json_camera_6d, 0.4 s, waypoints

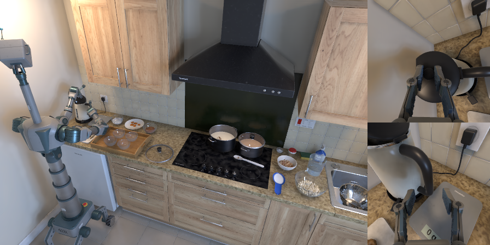R -931 -113 2511, -32 -4 95, 93 -19 31, 56. L -1051 -269 2504, -17 13 98, 73 68 4, 22. Base. Camera 1399, 0 -84 -54
{"right": {"position": [-0.931, -0.113, 2.511], "rotation": [-0.164, -0.981, -0.102, 0.933, -0.188, 0.307], "gripper": 0.056}, "left": {"position": [-1.051, -0.269, 2.504], "rotation": [0.656, -0.724, 0.214, 0.735, 0.677, 0.037], "gripper": 0.022}, "base": [0.000, 0.000, 0.000]}

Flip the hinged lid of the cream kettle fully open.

{"right": {"position": [-0.870, -0.107, 2.446], "rotation": [-0.147, -0.985, -0.087, 0.940, -0.167, 0.297], "gripper": 0.056}, "left": {"position": [-1.036, -0.273, 2.494], "rotation": [0.746, -0.622, 0.237, 0.599, 0.783, 0.166], "gripper": 0.000}, "base": [0.000, 0.000, 0.000]}
